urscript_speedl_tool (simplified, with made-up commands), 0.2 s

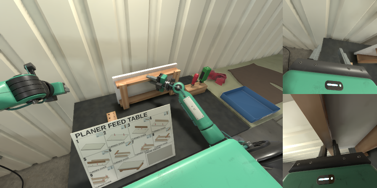R 47 453 602, -85 3 53, 2 100 -3, 19. L -402 378 395, -24 70 67, 94 1 34, 60. Base. Head -20 45. Camera 660, 0 71 71, 100 0 0

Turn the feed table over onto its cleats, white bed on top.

right: speedl(in_tool([-0.063, 0.042, -0.083, 0.43, 0.02, -0.31]), a=5)
right: rq_move(255)
left: speedl(in_tool([0.000, 0.000, 0.000, 0.00, 0.00, 0.00]), a=5)
left: rq_move(116)
set_base([0.000, 0.000, 0.00])
set_head([0.00, 0.00])
